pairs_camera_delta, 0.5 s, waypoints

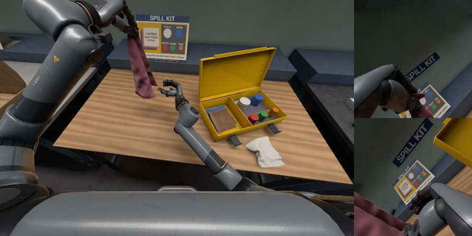R -70 -160 601, -89 -35 29, 45 -73 52, 31, tips 16 23 123, 26 71 125, 6 71 125, -13 40 67. L -156 -315 416, 27 -8 96, -31 94 16, 0, tips 17 -38 125, 24 -53 126, 6 -52 125, -14 -43 56. Base. Head 0 55. Camera 656, 0 -57 -82

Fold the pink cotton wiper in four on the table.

R: position x=-9 y=-4 z=+4 rotation rx=+0.0 ry=+0.1 rz=+0.0 thumb thumb_x=+0 thumb_y=+0 thumb_z=+0 index index_x=+0 index_y=+0 index_z=+0 middle middle_x=+0 middle_y=+0 middle_z=+0 ring ring_x=+0 ring_y=+0 ring_z=+0 | L: position x=+0 y=+0 z=+0 thumb thumb_x=+2 thumb_y=-23 thumb_z=-8 index index_x=-1 index_y=+14 index_z=-5 middle middle_x=+0 middle_y=+11 middle_z=-6 ring ring_x=+0 ring_y=+0 ring_z=+0 | base forward=+0 left=+0 turn_left=+0.0
